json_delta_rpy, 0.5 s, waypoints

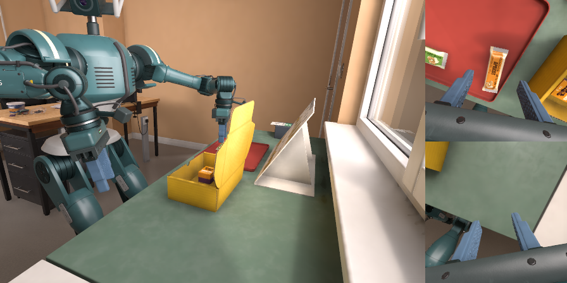R 370 -306 139, 17 14 -98, 59 -81 -2, 48. L 433 222 110, 1 -1 -100, 26 -97 1, 69. Base. Camera 765 -640 380, -38 87 -30, 91 41 3

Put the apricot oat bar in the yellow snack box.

{"right": {"position": {"x": -0.2, "y": 0.1, "z": -0.2}}, "left": {"position": {"x": 0.1, "y": -0.2, "z": -0.2}, "rotation": {"roll": 0.5, "pitch": 0.0, "yaw": 0.0}, "grip": 0.44}, "base": {"forward": 0.0, "left": -0.1, "turn_left": 0.0}}
